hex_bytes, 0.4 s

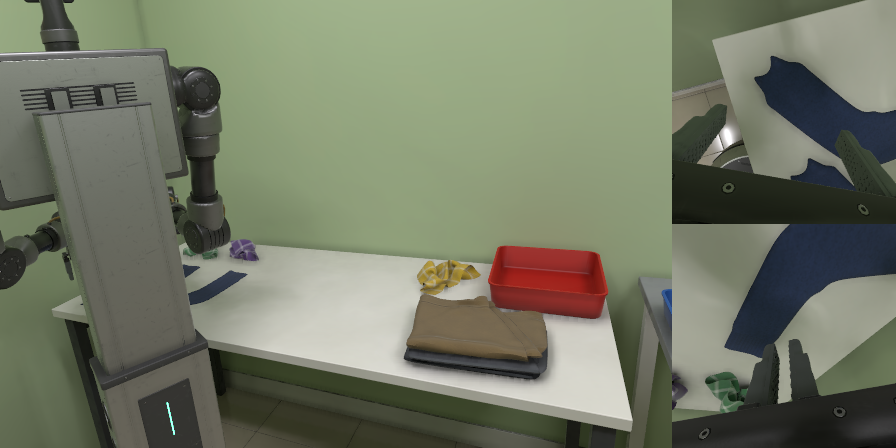R -626 511 1495, -23 93 30, -91 -10 -40, 12. L -807 512 1349, -21 94 27, 79 0 62, 110. Base. Camera 636, -2 30 95, 100 8 0

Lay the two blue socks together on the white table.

800800800800800800E4580080080080080080000FB837B35BF
